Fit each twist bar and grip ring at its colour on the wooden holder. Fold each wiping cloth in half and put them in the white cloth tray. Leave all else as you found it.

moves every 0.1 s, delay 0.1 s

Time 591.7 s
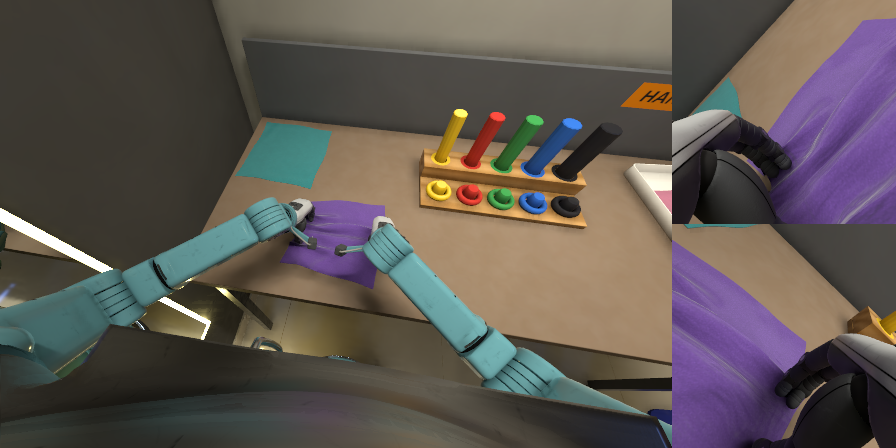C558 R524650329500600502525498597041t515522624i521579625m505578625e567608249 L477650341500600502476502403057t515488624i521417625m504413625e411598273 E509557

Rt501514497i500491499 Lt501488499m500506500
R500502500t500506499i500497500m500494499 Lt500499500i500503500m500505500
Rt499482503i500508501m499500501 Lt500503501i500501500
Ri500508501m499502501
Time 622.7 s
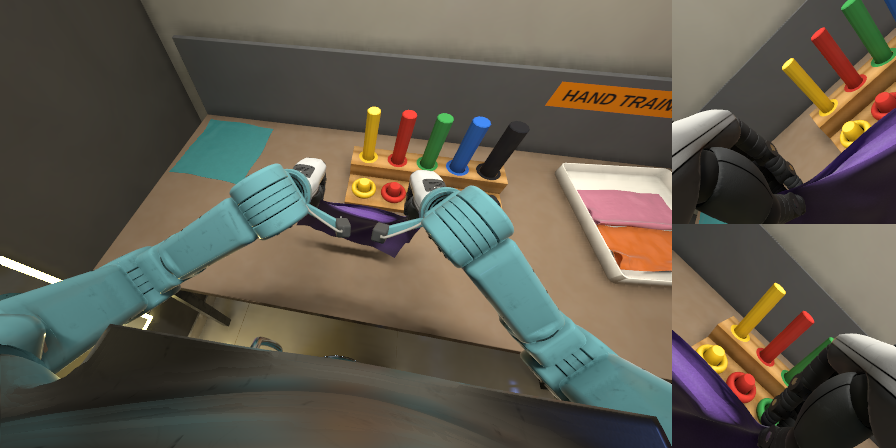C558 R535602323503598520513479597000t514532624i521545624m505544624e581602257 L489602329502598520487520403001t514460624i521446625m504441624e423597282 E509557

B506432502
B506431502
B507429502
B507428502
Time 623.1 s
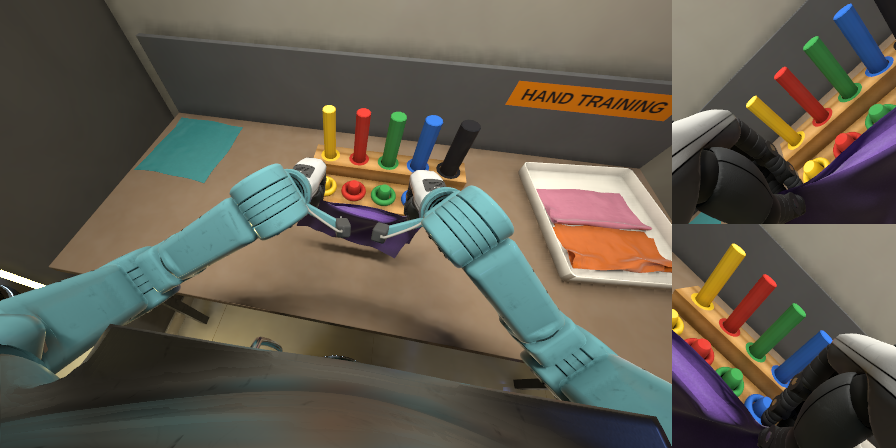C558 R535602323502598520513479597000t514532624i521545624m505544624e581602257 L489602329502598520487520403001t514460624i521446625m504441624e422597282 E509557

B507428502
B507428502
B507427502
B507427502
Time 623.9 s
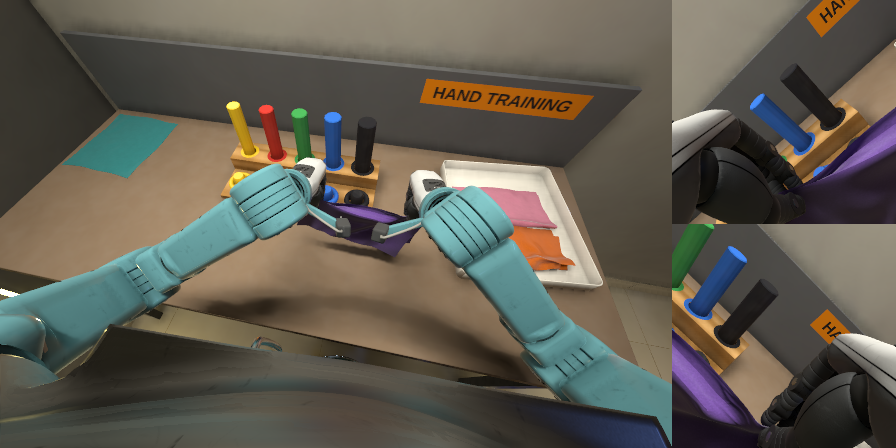C558 R535602323502598520513479597000t514532624i521545624m505544624e581602257 L489602329502598520487520403001t514460624i521446625m504441624e422597282 E509557

B506435502
B506437501
B506439501
B506443502
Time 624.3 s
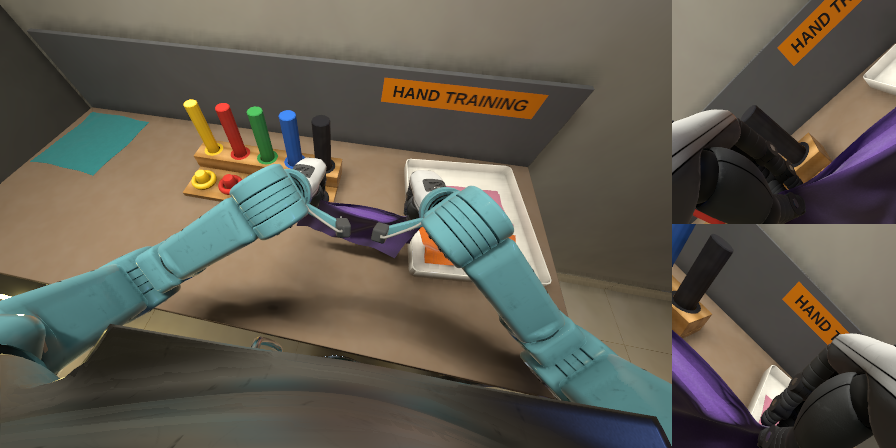C558 R535602323502598520513479597000t514532624i521545624m505544624e581602257 L489602329502598520487520403001t514460624i521446625m504441624e422597282 E509557

B505446502
B505449501
B504453501
B504457501
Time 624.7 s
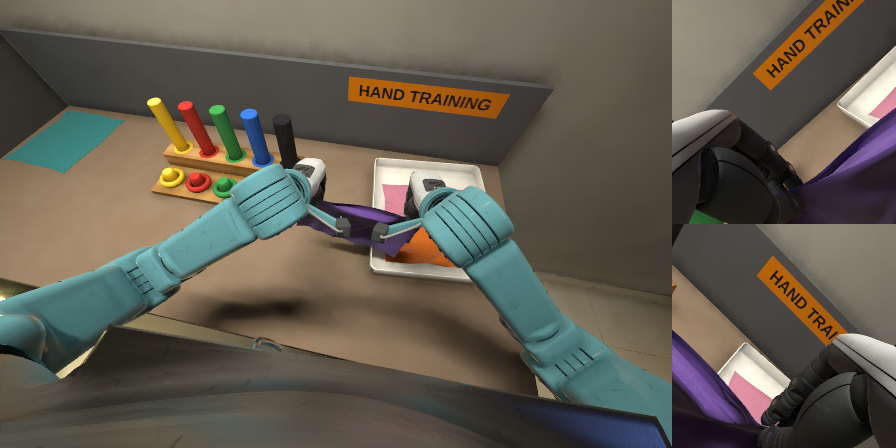C558 R535602323502598520513479597000t514532624i521545624m505544624e581602257 L489602329502598520487520403001t514460624i521446625m504441624e422597282 E509557

B504461501
B504465501
B503470501
B502474501
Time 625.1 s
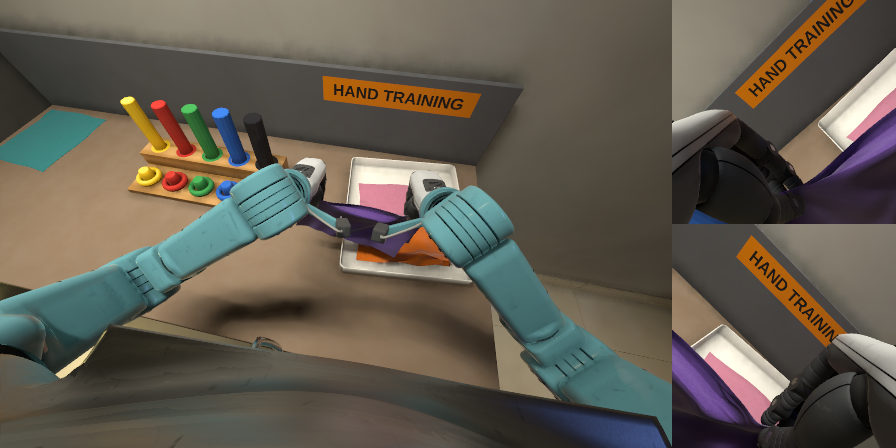C558 R535602323502598520513479597000t514532624i521545624m505544624e581602257 L489602329502598520487520403001t514460624i521446625m504441624e422597282 E509557

B502479501
B501484501
B501489500
B501493500
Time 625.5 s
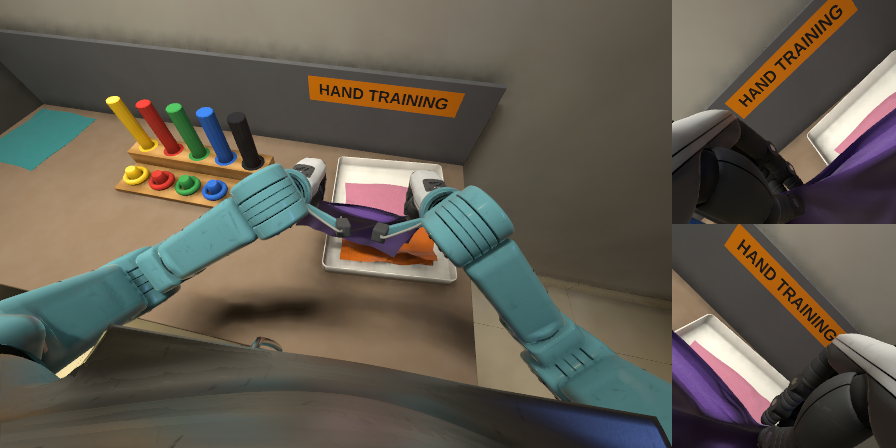C558 R534602323502598520513479597000t514532624i521545624m505544624e581602257 L489602329502598520487520403001t514460624i521446625m504441624e422597282 E509557

hold
hold
hold
hold
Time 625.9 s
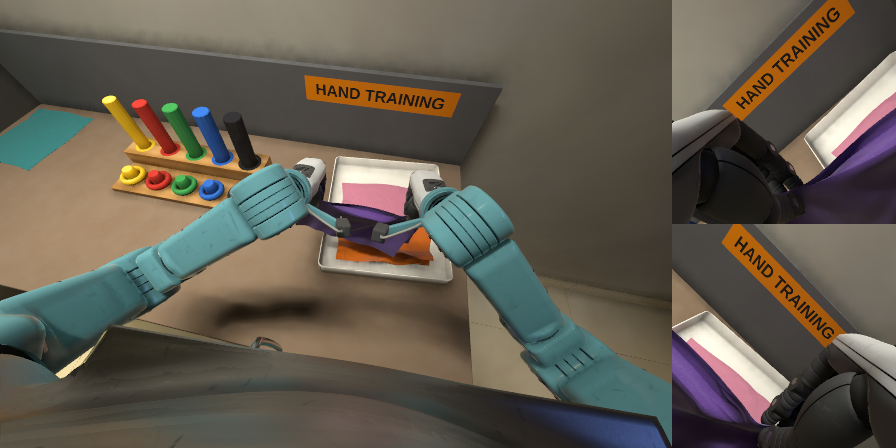C558 R535602323502598520513479597000t514532624i521545624m505544624e581602257 L489602329502598520487520403001t514460624i521446625m504441624e422597282 E509557

hold
hold
hold
hold
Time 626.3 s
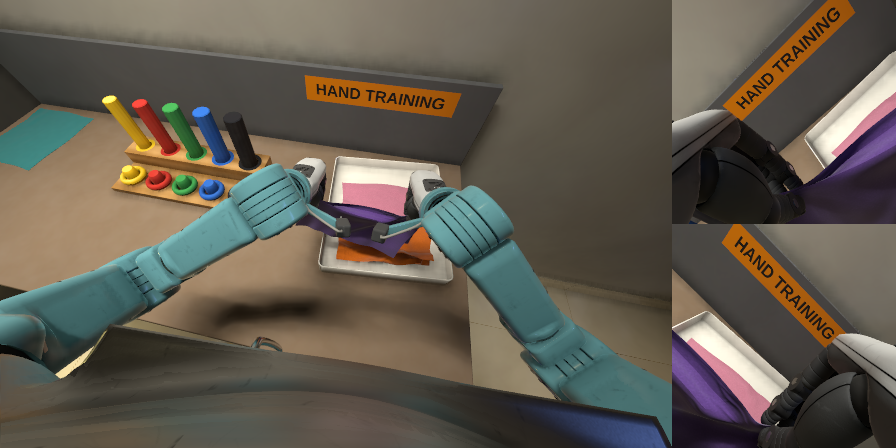C558 R535602323502598520513479597000t514532624i521545624m505544624e581602257 L489602329502598520487520403001t514460624i521446625m504441624e422597282 E509557

hold
hold
hold
R503500505 L503500505
R507500510501500500500 L507500510501500500500
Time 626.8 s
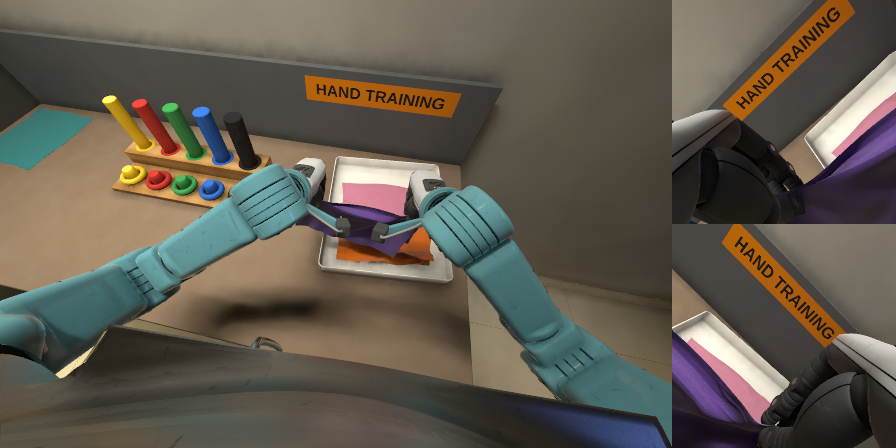C558 R535602323502598520513479597000t514532624i521545624m505544624e581602257 L489602329502598520487520403001t514460624i521446625m504441624e422597282 E509557

R512500516502500500500 L511500516502499500500
R514500520502499500500 L514500519502499499500
R515500522502499500500 L515500521502500499500
R515500522503499499500 L515500521503500500500
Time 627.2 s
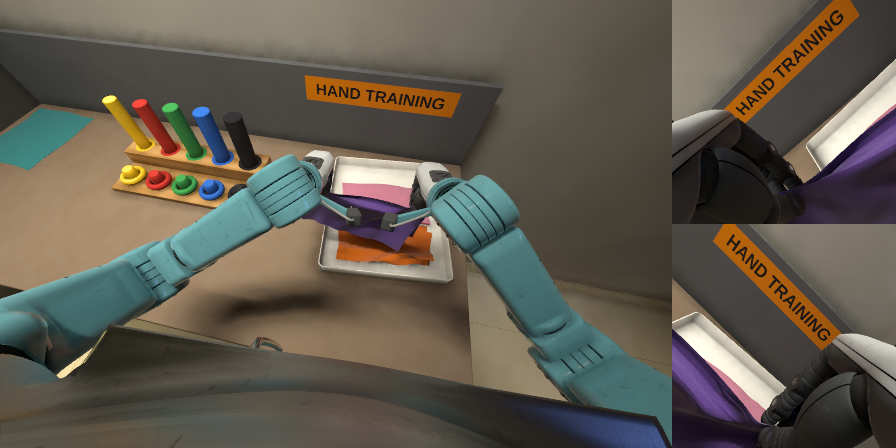C558 R539602329502598522512478597000t514532624i521545624m505544624e584600258 L493602335502598522488522403001t514460624i521446625m504441624e426596285 E509557

R515500521 L515500521503499500500
R515500521502500500500 L515500520503499499500
R515500521503500500500 L515500521
R515499521503499500500 L514500521502500499500
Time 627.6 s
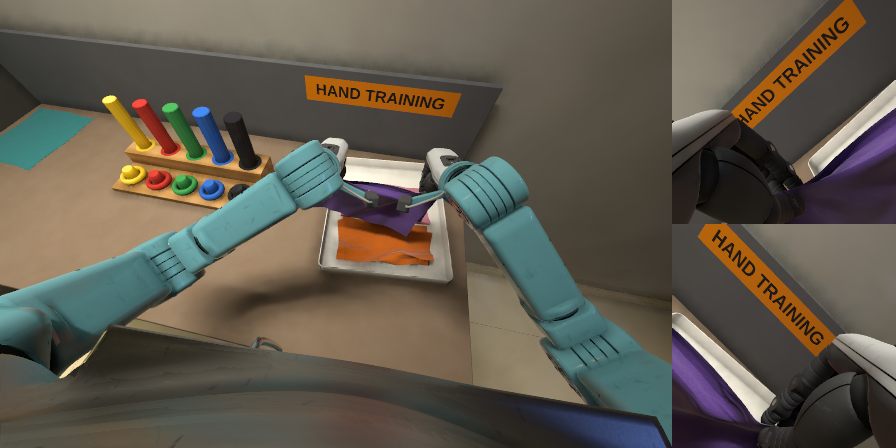C558 R544602337503597525511475596000t514532624i521545624m505544624e587598259 L498602343502597525488525404001t514460624i521446625m504441624e433595288 E509557

R515500522503499500500 L515499521503500499500e511493509
R515500522 L515499520503499500500
R515500521502500500500 L515500520503499500500
R515500521503500499500e508492505 L514501521
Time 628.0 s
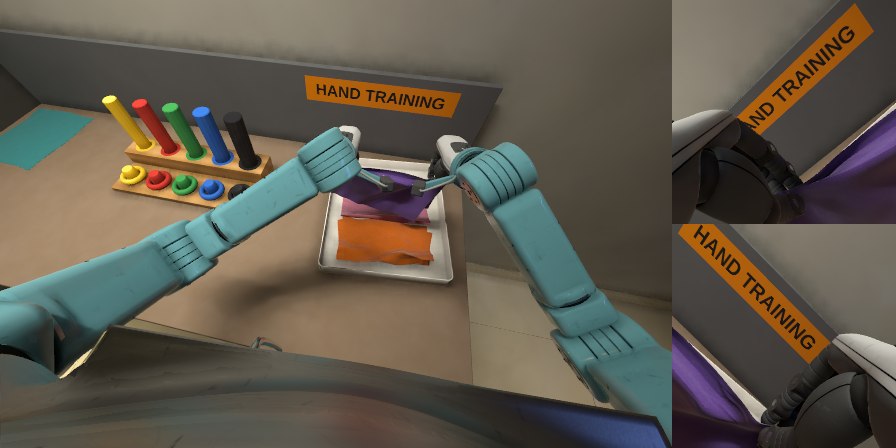C558 R551602348503596528510472595000t514532624i521545624m505544624e590596261 L505602353503596529489529405001t514460624i521446625m504441624e438592292 E509557

R515500521503499499500 L514500521502500499500
R515500522503499500500 L515500521503500499500
R514501522 L514500521503500499500
R513500522503500500500 L512501521503500499500
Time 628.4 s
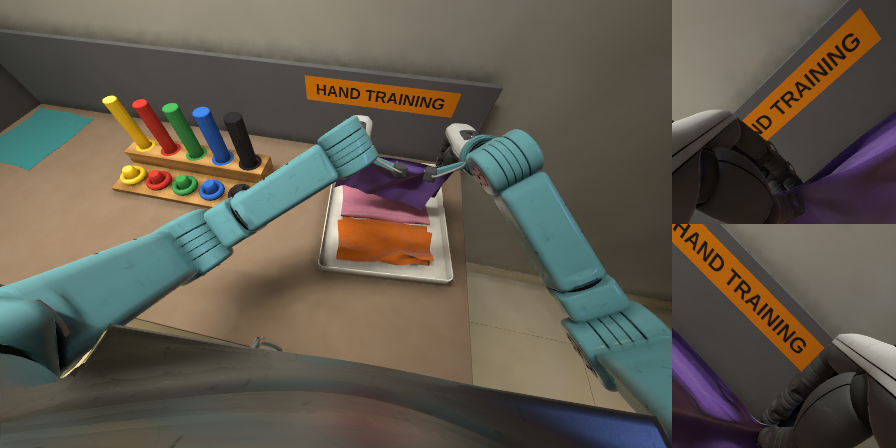C558 R557602358503595532509468594000t514532624i521545624m505544624e593593264 L511602363503595531490532406001t514460624i521446625m504441624e445589295 E509557

R510501523503500499500 L509501523503499499500
R508502524503500499500 L507502524503499499500
R506503525503500500500 L506503524504500500500
R504504525504500500500 L504504524504500500500
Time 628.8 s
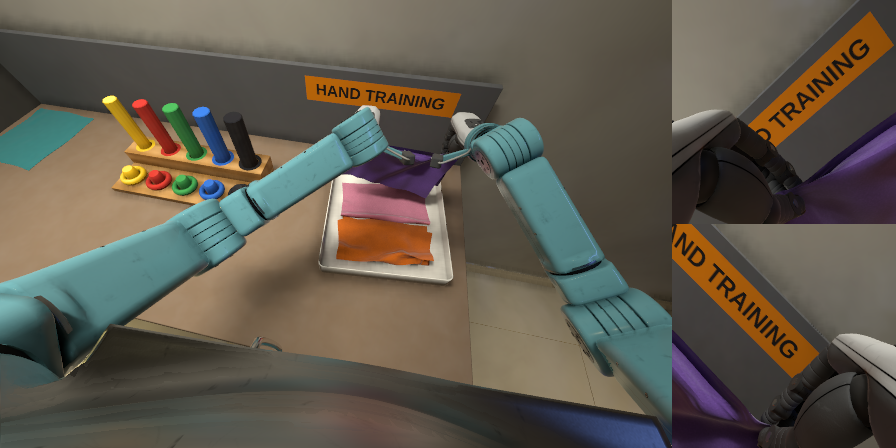C558 R562603367504594535509465593000t514532624i521545624m505544624e592590268 L515603371503594535491535407001t514460624i521446625m504441624e450586297 E509557

R503506524504500500500 L503505524503500499500
R502507522504500499500 L502508522503500499500e505492506
R502512516503500499500 L501512516503500499500
R501516509 L501515509503501500500
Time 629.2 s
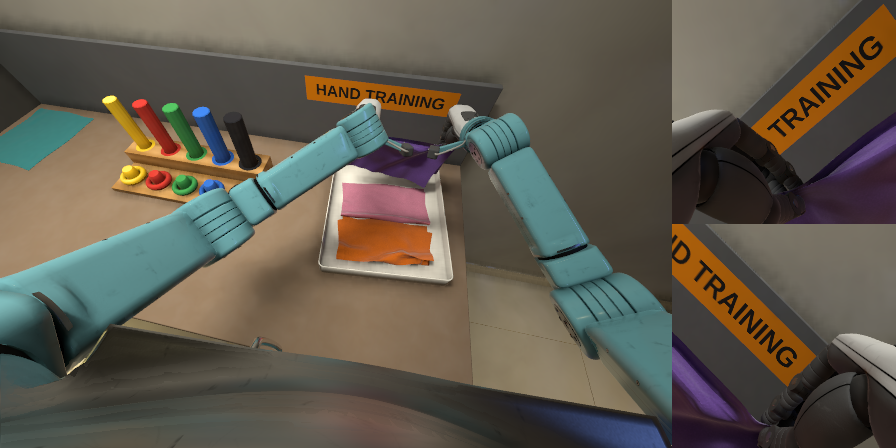C558 R563605378504592540509460591000t514532624i521545624m505544624e588589272 L517605383503592539492539408001t514460624i521446625m504441624e453582300 E509557

R501515504502500500500 L501514503
R500511502 L500511501501500500500
R500506500 L500506500
L500503500
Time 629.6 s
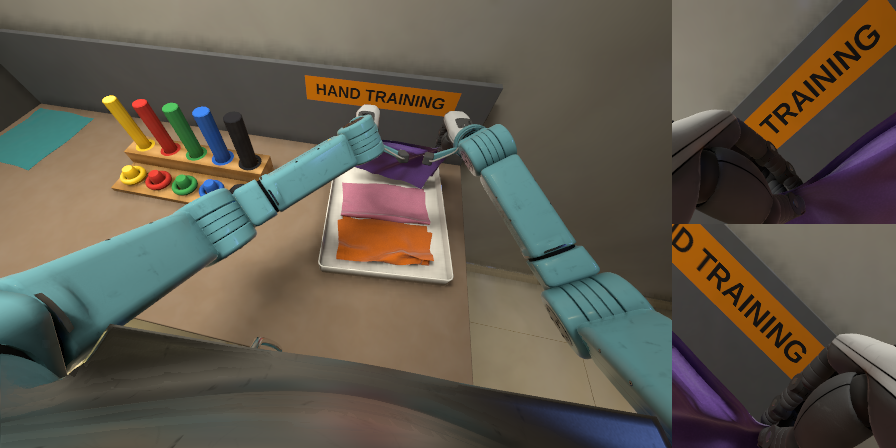C558 R563611381504591542509458590000t514532624i521545624m505544624e586590272 L517611386504591542491542410001t514460624i521446625m504441624e454582299 E509557

R500500500
hold
hold
hold
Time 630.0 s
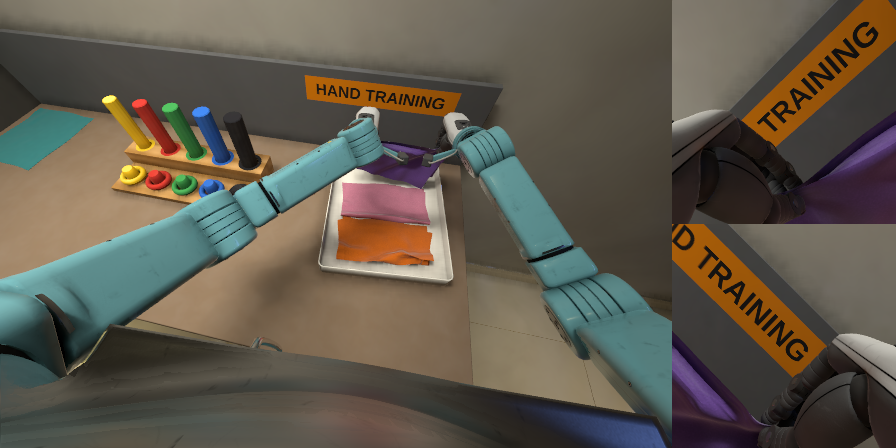C558 R564611381504591542509458590000t514532624i521545624m505544624e586590272 L517612386504591542491542410001t514460624i521446625m504441624e454583299 E509557

hold
hold
hold
R500503498 L500502498
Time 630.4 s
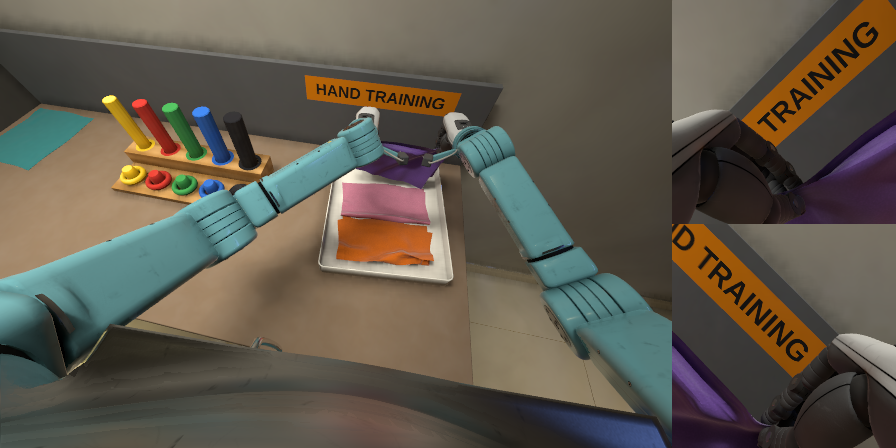C558 R563611381504591542509458590000t514532624i521545624m505544624e586590272 L517612386504591542491542410001t514460624i521446625m504441624e454583299 E509557

R499505496501500500500 L499505496501500499500
R499508493 L499508494
R499509492501500500500 L499509492501500499500
R499510490501500500500 L499509489502500500500
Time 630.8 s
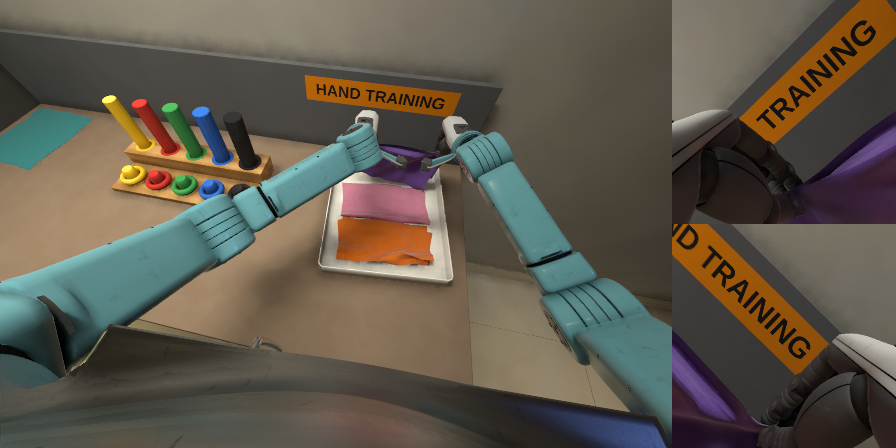C558 R563613380504590543509457590000t514532624i521545624m505544624e586592270 L517613384504590543492543410001t514460624i521446625m504441624e454584298 E509557

R499508489502500500500 L498508488502500500500
R499506488 L498507488
R498504487501500500500 L498505488501500500500
R499504487501500499500 L499505487
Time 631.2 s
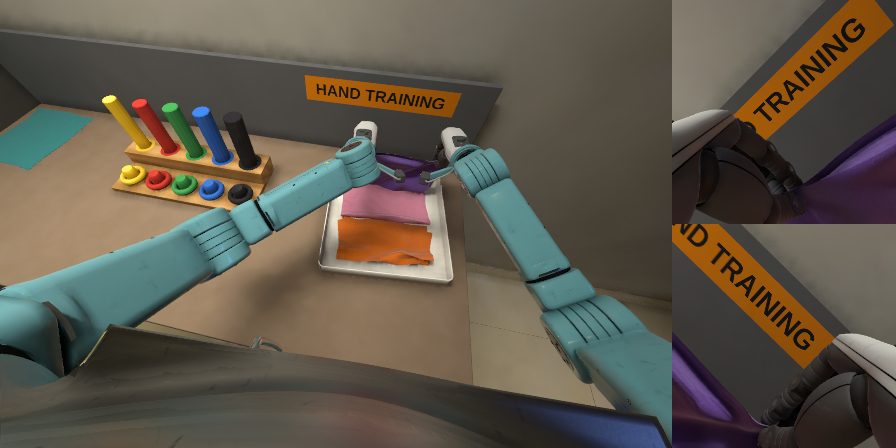C558 R563617375504589545509455589000t514532624i521545624m505544624e587595265 L516617379505589545492545411001t514460624i521446625m504441624e451588295 E509557

R499505487 L499504487501500500500
R499505487501500500500 L499505487501500500500
R498505487e505504488 L498505487501500500500
R498506487501500500500 L498505487501500500500
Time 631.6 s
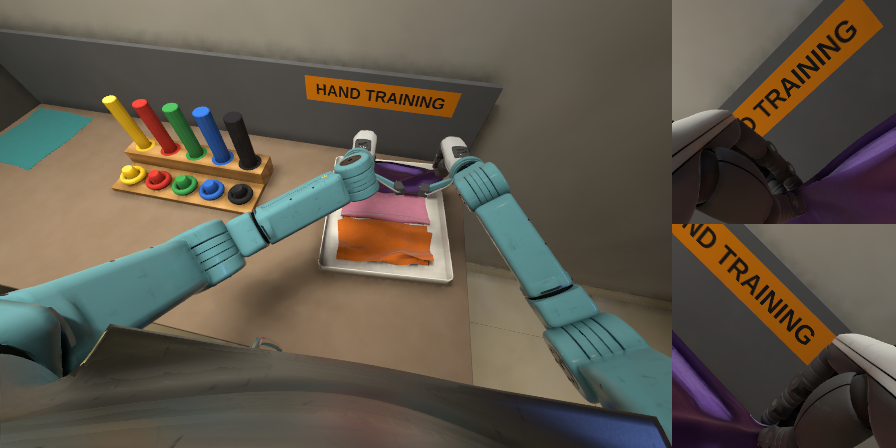C558 R562618369505589546509454588000t514532624i521545624m505544624e588598260 L516619374505589546492546412001t514460624i521446625m504441624e449592291 E509557

R499506488 L499505488
R499506488501500500500 L499506488501500500500
R499506488502500500500 L498506488502500500500e493505495
R498506488 L498506488
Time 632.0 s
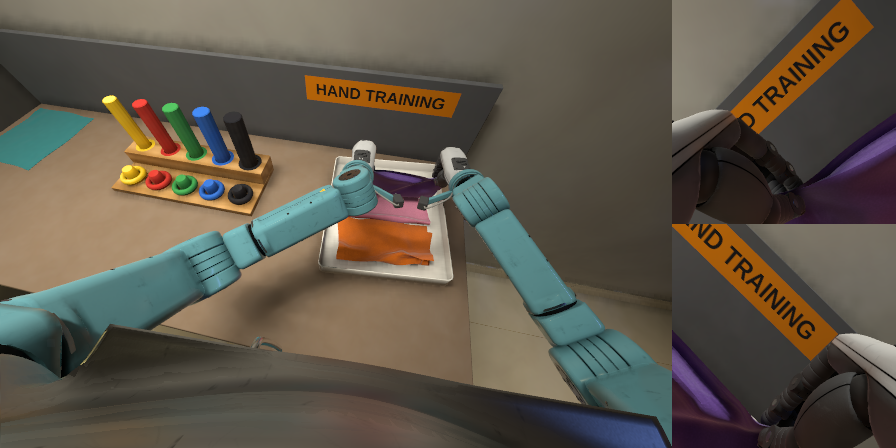C558 R562621365505588547509453588000t514532624i521545624m505544624e589600255 L516621369505588547492547412001t514460624i521446625m504441624e447595288 E509557

R498506488501500500500 L499506488501500500500
R499505489 L499506489
R500505491501500499500 L499506490501500500500
R499504493 L499504493
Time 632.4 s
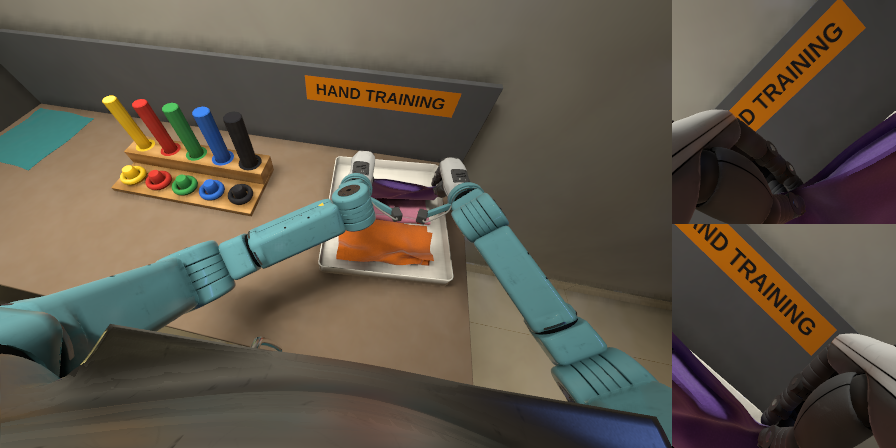C558 R561623360504587549509451587000t514532624i521545624m505544624e589602249 L515623364505587549491549413001t514460624i521446625m504441624e444597285 E509557

R499503495 L499503495
R499502497
L500500499
hold
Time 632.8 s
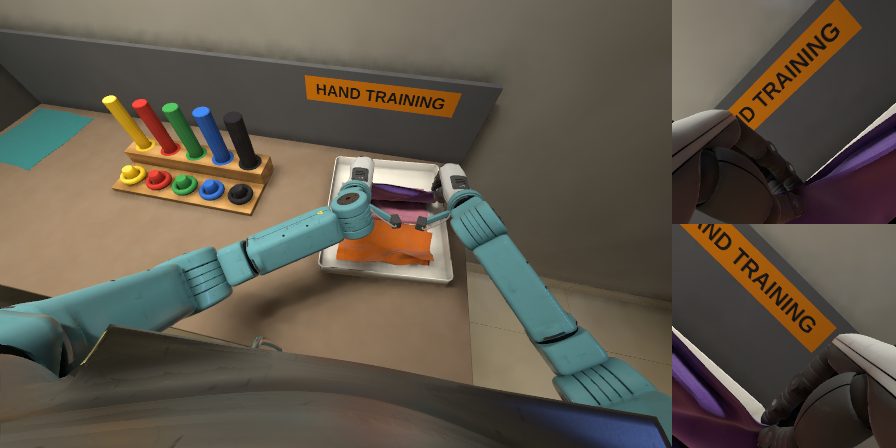C558 R561625357505587549508450586000t514532624i521545624m505544624e589603247 L515625361505587550492550414001t514460624i521446625m504441624e444599284 E509557

R500500500
hold
R500501497501500500500 L500501498
R499501494 L500502495
R499502491 L499503491501500500500
R499503489501500500500 L498503488
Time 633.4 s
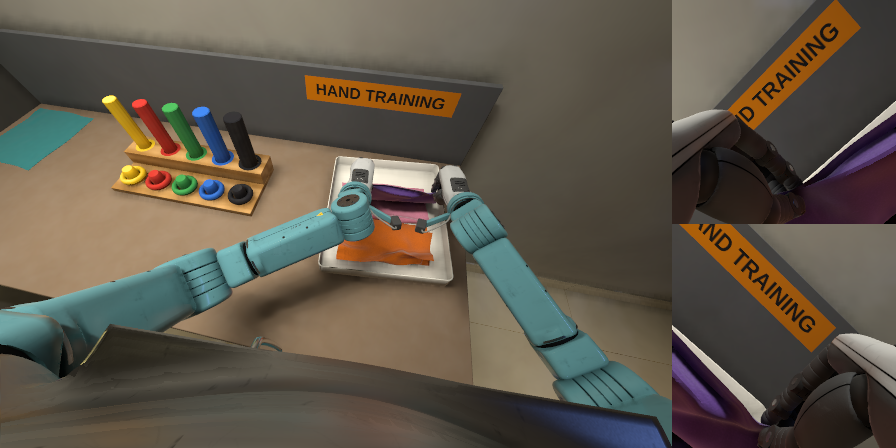C558 R561625356505586550508450586000t514532624i521545624m505544624e589603245 L515625360505587550491550414001t514460624i521446625m504441624e443599283 E509557

R499504488 L498504488501500500500
R499504488 L499503489
R499504489501500500500 L499505488
R499504489 L499504488501500499500
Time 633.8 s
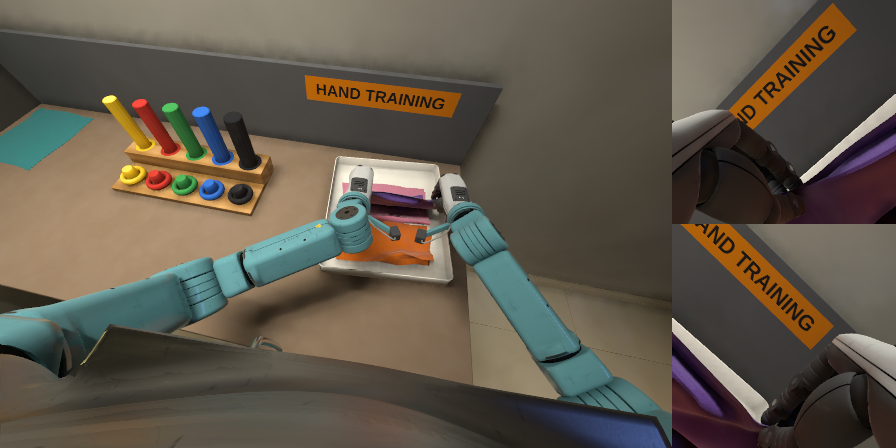C558 R560626351505586551508449585000t514532624i521545624m505544624e590605240 L514626355505586551491551415001t514460624i521446625m504441624e442601280 E509557

R499505488 L499505489
R498505489 L498506489
R499506489501500500500 L499505489
R499506489 L499505489501500500500e497502496
